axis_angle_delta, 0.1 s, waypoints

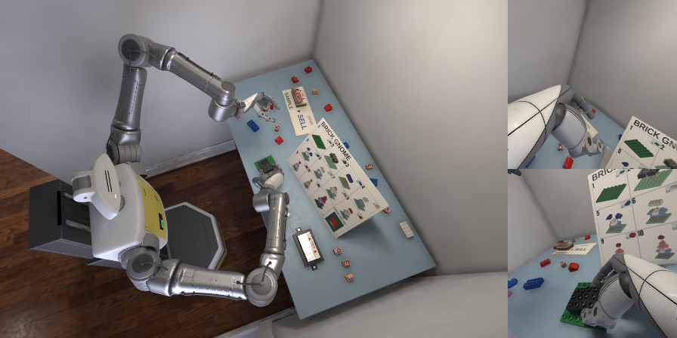R 635 77 801, -11 79 -60, 99 12 -3, 27, tips 14 20 134, 17 77 135, 7 48 68, -11 47 60. L 703 185 1067, 65 -48 -58, -60 -80 -1, 27, tips 14 -21 134, 16 -80 135, 7 -47 80, -11 -43 71. Base. Camera 463 -411 1959, 8 40 -91, 95 -32 -5

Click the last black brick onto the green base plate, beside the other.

right position: 0.0 0.0 -0.6; rotation: -0.19 0.13 -0.97 0.8; gripper: 1.2; thumb: 0.5 3.7 -1.1; index: 0.5 -3.6 -1.3; middle: 0.0 -0.1 0.1; ring: 0.0 -0.1 0.0
left position: 0.1 0.0 -0.1; rotation: -0.07 -0.08 0.99 0.9; gripper: 2.7; thumb: 0.0 0.0 0.0; index: 0.0 0.0 0.0; middle: 0.0 0.0 0.0; ring: 0.0 0.0 0.0
base: 0.0 0.0 0.0
